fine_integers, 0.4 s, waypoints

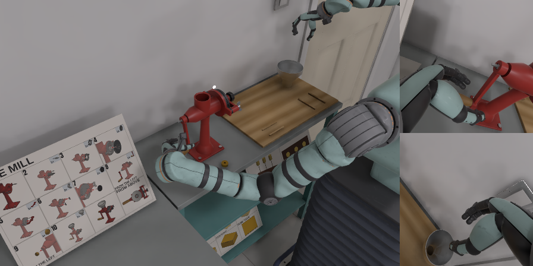R 542 -207 1112, 10 0 -100, 98 16 10, 44, tips 12 11 104, 20 68 105, 5 67 105. L 474 422 960, 19 -90 -38, -90 -32 29, 54, tips 13 -6 104, 20 -73 105, 6 -73 105. Base. Camera -228 931 1779, 58 -47 -67, -63 -77 0
54163,-20667,111186,19816,23339,941,4379,1244,1130,10428,1951,6792,10491,546,6747,10500,47403,42172,96034,18168,-10357,9276,5392,1251,-635,10444,2035,-7280,10521,591,-7296,10523,0,0,0

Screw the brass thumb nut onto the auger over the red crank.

54164,-20711,111170,19821,23343,950,4379,1248,1135,10429,1948,6794,10488,547,6803,10493,43873,38274,94200,21821,-12554,6888,5446,1255,-621,10443,2032,-7272,10521,580,-7356,10468,0,2,0
